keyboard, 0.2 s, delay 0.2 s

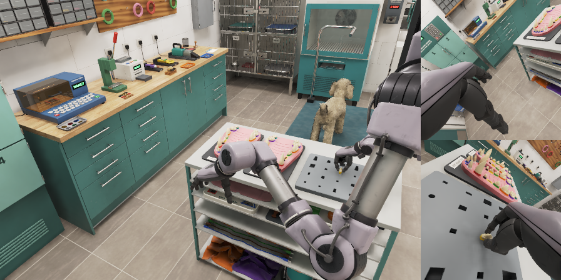R 588 878 1123, -1 100 -2, -68 0 74, 1, tips 14 33 124, 21 55 125, 5 44 72, -11 40 64, -27 38 58. L -15 625 708, 0 100 0, 69 0 -72, 96, tips 15 12 123, 26 -105 124, 5 -106 125, -16 -106 122, -40 -102 103. Base. Camera 922, -3 52 85, 100 5 0

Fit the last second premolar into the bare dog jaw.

R> a18 r14 w10 e1 x1 middle 0 0 -1 ring 0 0 -1 little 0 0 -1
